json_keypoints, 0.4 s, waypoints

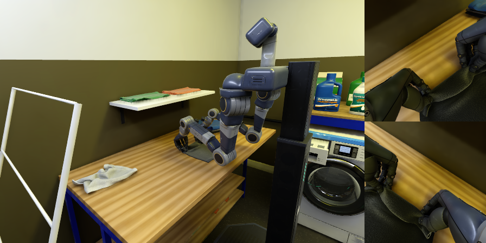R 511 -112 823, -12 20 -97, 99 12 -10, 3, tips 15 33 125, 19 52 126, 1 50 127, -13 47 122, -28 49 109. L 516 31 821, -13 -20 -97, -99 13 10, 4, tips 17 -31 125, 22 -50 126, 6 -50 126, -13 -48 122, -27 -49 109. Base. Camera -273 947 1354, 63 -72 -28, -76 -65 -3
{"right": {"points": [525.4, -135.5, 939.4, 499.9, -113.1, 823.8, 522.5, -110.4, 821.6], "thumb": [15.4, 33.0, 125.3], "index": [19.4, 51.6, 125.9], "middle": [1.3, 50.2, 126.8], "ring": [-12.8, 47.4, 121.9], "little": [-28.0, 48.9, 109.2]}, "left": {"points": [531.0, 55.1, 937.7, 503.8, 32.4, 822.4, 527.4, 29.4, 819.9], "thumb": [16.8, -31.4, 125.1], "index": [22.2, -50.5, 125.7], "middle": [5.7, -50.1, 126.3], "ring": [-12.8, -47.5, 121.9], "little": [-27.2, -48.6, 109.0]}, "base": [0.0, 0.0, 0.000]}

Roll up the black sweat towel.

{"right": {"points": [505.5, -137.9, 945.5, 499.1, -113.5, 827.7, 518.9, -111.6, 828.8], "thumb": [18.9, 66.7, 111.2], "index": [19.7, 33.6, 117.7], "middle": [4.5, 38.8, 120.7], "ring": [-12.7, 47.0, 121.7], "little": [-28.0, 48.9, 109.3]}, "left": {"points": [509.9, 57.8, 943.6, 502.8, 33.3, 826.0, 522.7, 31.4, 826.8], "thumb": [18.8, -65.3, 111.1], "index": [19.3, -32.9, 117.6], "middle": [4.7, -39.1, 120.3], "ring": [-12.8, -47.9, 121.8], "little": [-27.1, -48.6, 109.0]}}
